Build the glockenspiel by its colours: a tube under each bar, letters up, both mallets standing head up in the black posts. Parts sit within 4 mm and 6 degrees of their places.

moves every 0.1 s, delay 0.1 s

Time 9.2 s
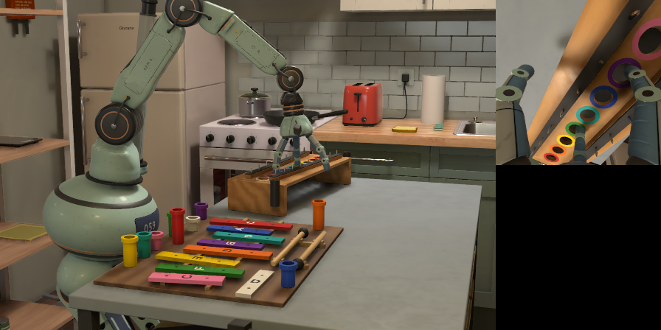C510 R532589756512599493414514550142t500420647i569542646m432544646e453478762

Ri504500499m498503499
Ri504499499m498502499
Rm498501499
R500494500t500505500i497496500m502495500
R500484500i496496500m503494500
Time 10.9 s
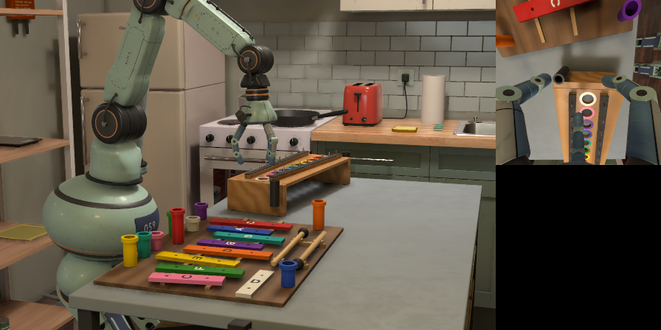C510 R500575708504600494454507589081t500448646i540523647m459524647e435470752

R470503453501515501500t500507500i496497500m509495500
R470504453501515501500t500511500i495498500m504497500
R469504453501515501500t500512500i495498500m504498500
R469504452500515501500t500510500i495498500m504498500
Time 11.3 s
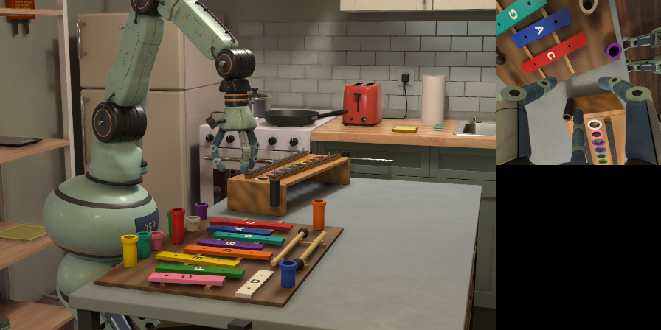C510 R487576687502600496475504597065t500459647i535520647m465520647e434472745

R470505453500515501500t500505500i495497500m504498500
R470505453501515501500t500505500i495497500m504497500
R470505454501515501500t500505500i495497500m504497500
R470506453501515501500i496497500m504497500
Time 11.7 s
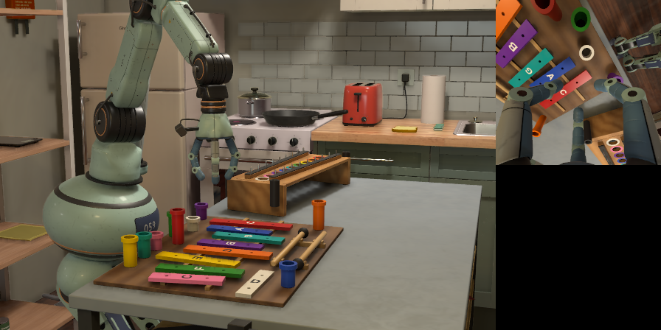C510 R473578667501600498498502600052t500467647i529517647m470517647e434476734

R469507453501515501500t500508498i489493497m511494497
R469507453501515500500t500501500i499499500m502499500
R473506458501513500500
R479504468500510500500t500497501
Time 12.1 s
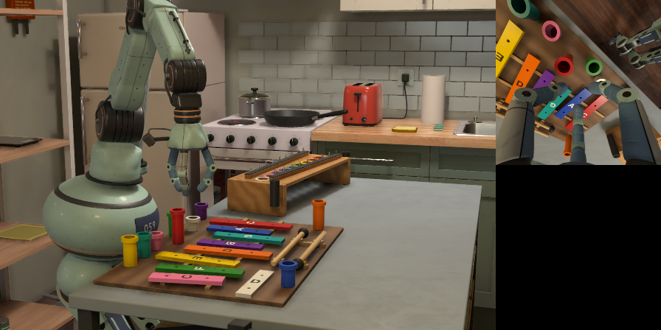C510 R460581647500600501519499598042t500471646i525514646m475514646e433482721

R487503480499507500500
R494501492
hold
hold
